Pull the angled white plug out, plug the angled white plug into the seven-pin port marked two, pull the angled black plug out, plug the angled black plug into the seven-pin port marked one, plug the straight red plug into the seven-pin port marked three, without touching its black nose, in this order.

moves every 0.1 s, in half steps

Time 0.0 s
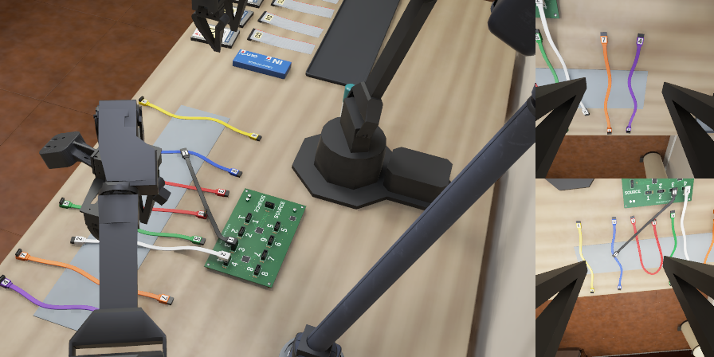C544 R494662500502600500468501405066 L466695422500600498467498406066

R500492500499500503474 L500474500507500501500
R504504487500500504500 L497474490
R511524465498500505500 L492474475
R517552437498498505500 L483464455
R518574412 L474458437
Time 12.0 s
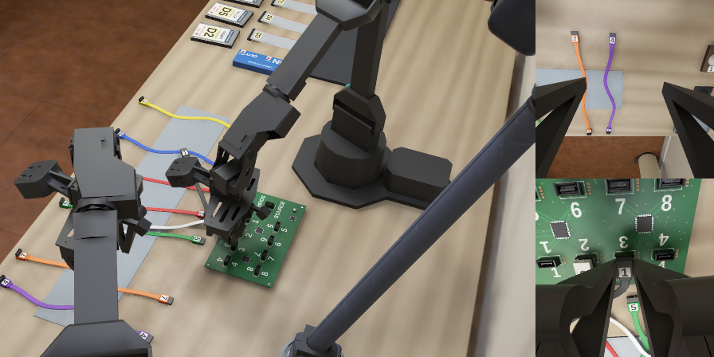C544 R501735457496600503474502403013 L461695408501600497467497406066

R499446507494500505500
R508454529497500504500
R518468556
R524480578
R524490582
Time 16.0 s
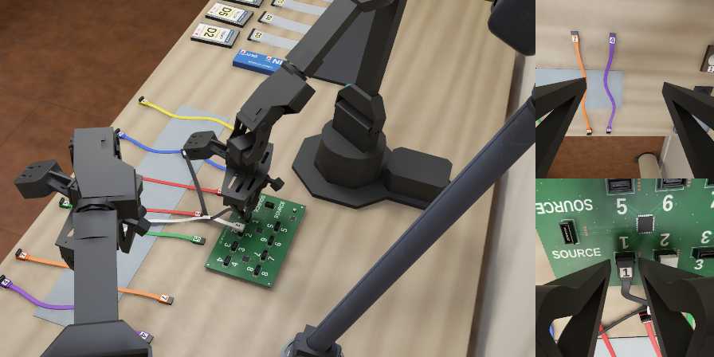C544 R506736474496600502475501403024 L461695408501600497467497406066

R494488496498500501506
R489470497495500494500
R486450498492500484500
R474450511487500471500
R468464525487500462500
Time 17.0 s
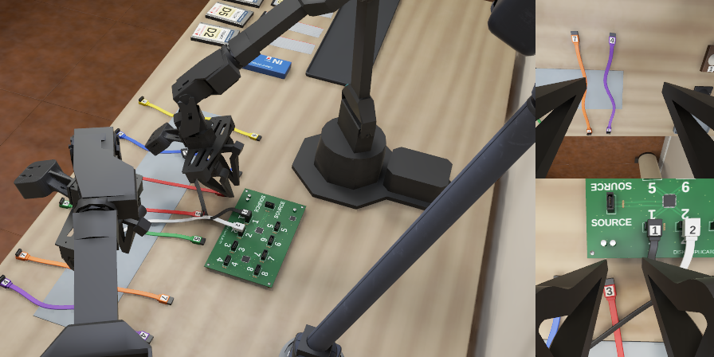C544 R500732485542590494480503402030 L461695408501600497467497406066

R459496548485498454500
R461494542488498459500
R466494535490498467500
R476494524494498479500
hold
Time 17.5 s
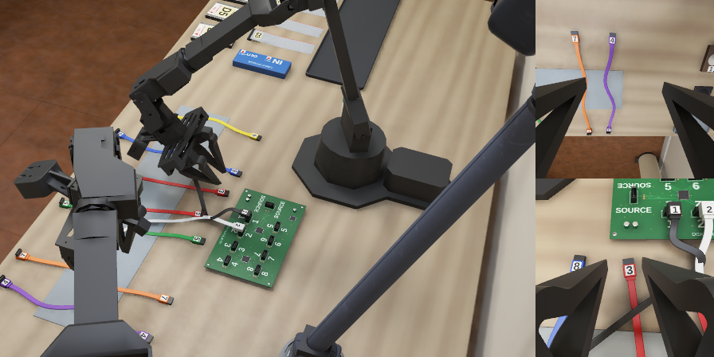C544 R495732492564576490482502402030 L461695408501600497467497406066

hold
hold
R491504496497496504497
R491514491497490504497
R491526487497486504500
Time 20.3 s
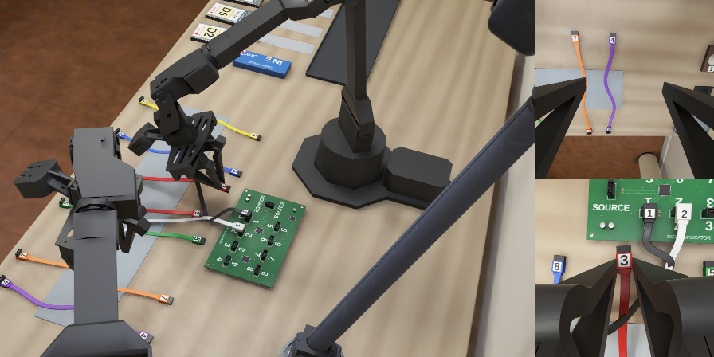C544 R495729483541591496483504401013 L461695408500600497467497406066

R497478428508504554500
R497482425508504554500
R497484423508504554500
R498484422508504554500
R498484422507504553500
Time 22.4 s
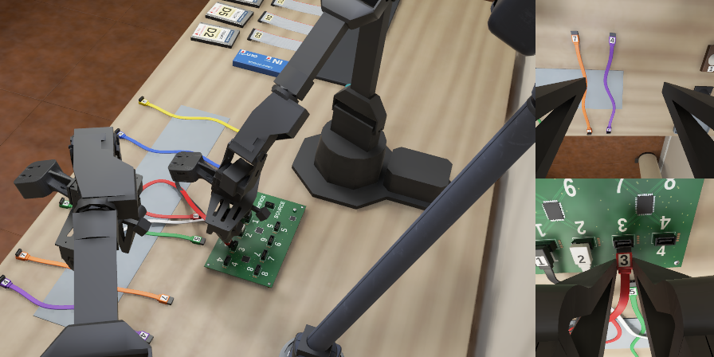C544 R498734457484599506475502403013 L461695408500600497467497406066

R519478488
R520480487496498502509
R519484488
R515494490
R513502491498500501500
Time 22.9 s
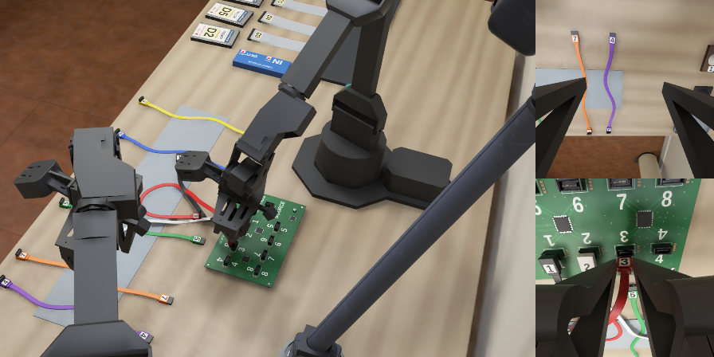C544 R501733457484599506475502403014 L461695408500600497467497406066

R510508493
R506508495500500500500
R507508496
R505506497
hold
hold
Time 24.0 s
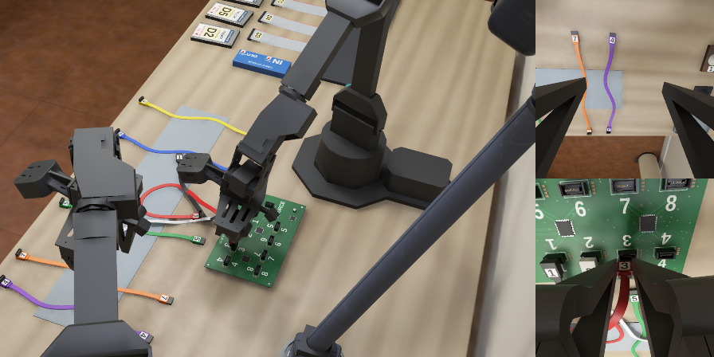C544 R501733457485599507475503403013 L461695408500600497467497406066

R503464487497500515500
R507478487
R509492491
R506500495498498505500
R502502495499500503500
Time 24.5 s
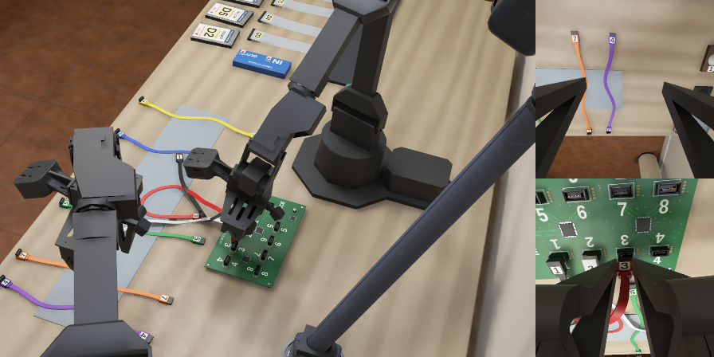C544 R502731456479598507475502403013 L461695408500600497467497406066

R502500495
hold
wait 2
R501500493
R501502493
R501504493
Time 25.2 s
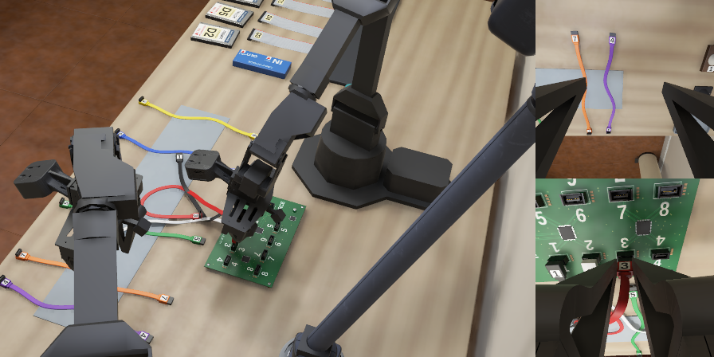C544 R502732456479598507474502403013 L461695408500600497467497406066

R502504495
hold
hold
hold
R504508498499500498500
R505514502498502496500
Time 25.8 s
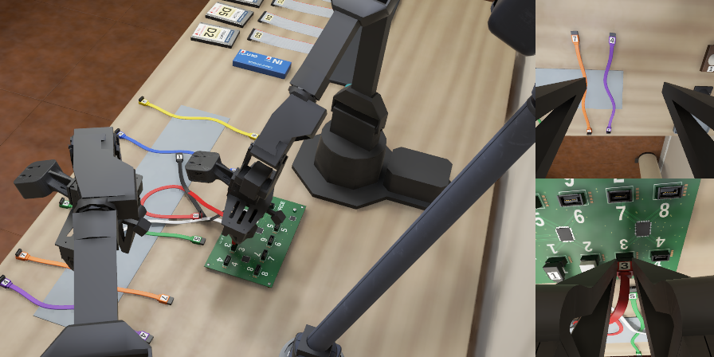C544 R502732456479597507474502403013 L461695408500600497467497406066

R507520505499504494500
R510524511501506493500
R509524513503506492500
R510526515504504491500
R512522514
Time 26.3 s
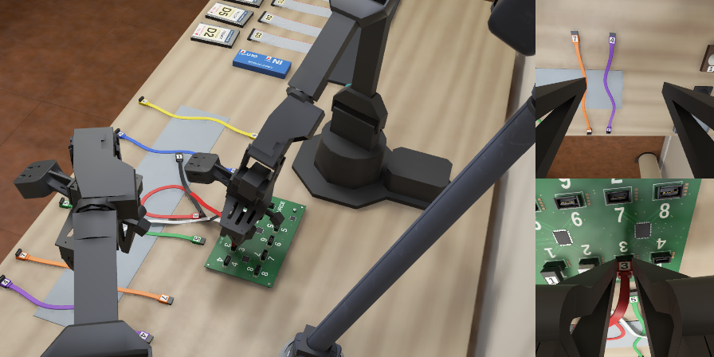C544 R502734456481598506473501404013 L461695408500600497467497406066

R513518511504502494500
R504504503502498499500
R497492495500494504500
R496490493501494506500
R496488493
hold
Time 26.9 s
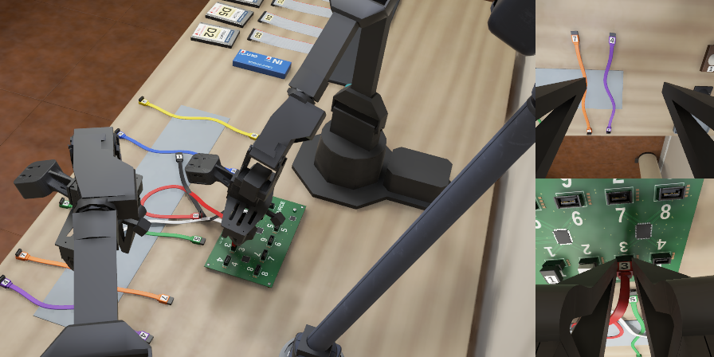C544 R503733455479598507475501403013 L461695408500600497467497406066

hold
R495488494497498504515
hold
hold
hold
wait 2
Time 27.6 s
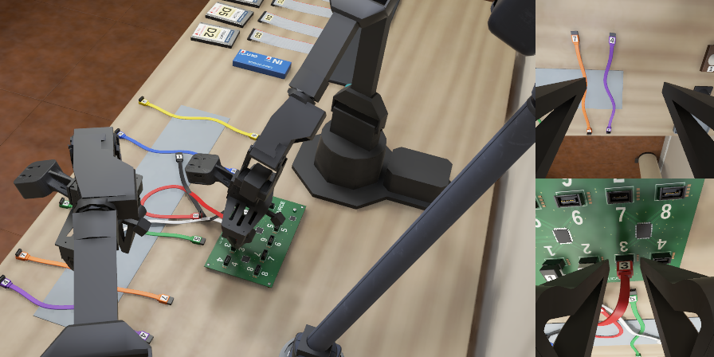C544 R502733456479598507475502403028 L461695408500600497467497406066

hold
hold
R497478490495500498532
R501456488491500491500
R503426489487502484500
R504394495485504483500
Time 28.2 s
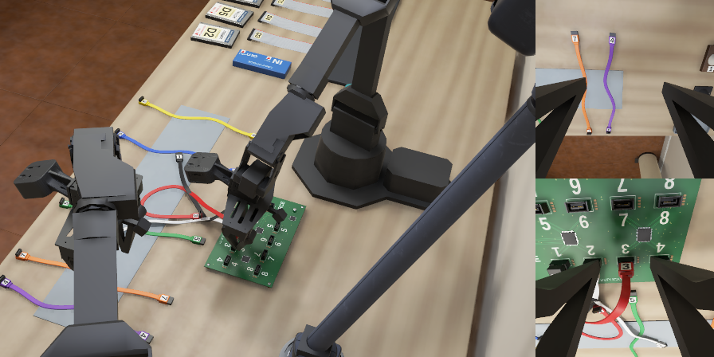C544 R504731455484599506476502403048 L461695408500600497467497406066

R504384503487504484500
R504388507489504488500
R501412506491502491500
R497438504
R495462498
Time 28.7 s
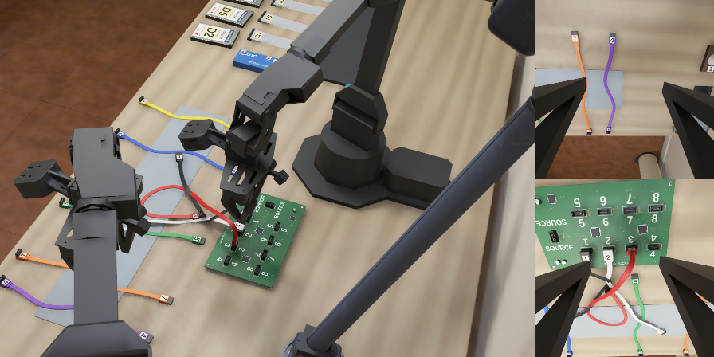C544 R506715458495600503475502403060 L461695408500600497467497406066

hold
hold
hold
hold
hold
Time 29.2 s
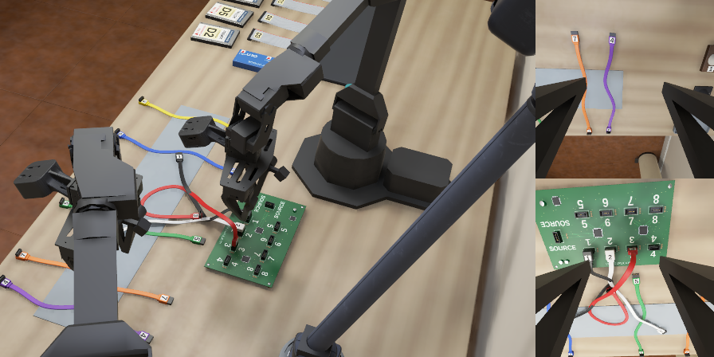C544 R506714458496600503474502403060 L461695408500600497467497406066

hold
hold
hold
hold
hold
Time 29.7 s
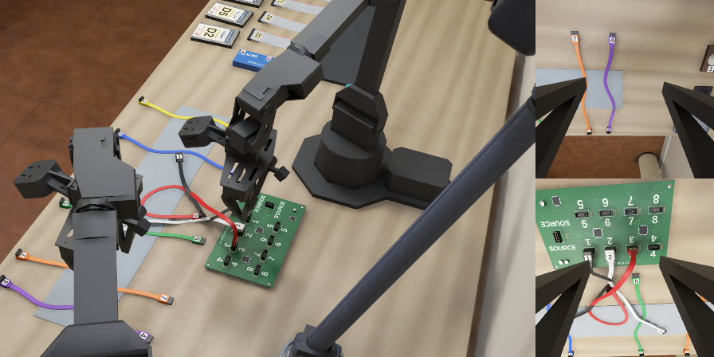C544 R506714458496600503474502403060 L461695408500600497467497406066

done
